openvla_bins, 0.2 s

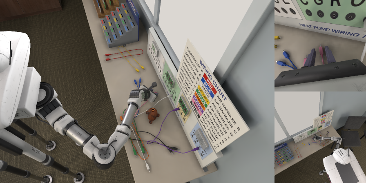R 108 7 1221, 48 -7 87, 73 58 -36, 32. Base. Camera 1850, 0 -53 -85

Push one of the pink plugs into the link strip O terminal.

129 130 132 128 129 130 74 128 128 128
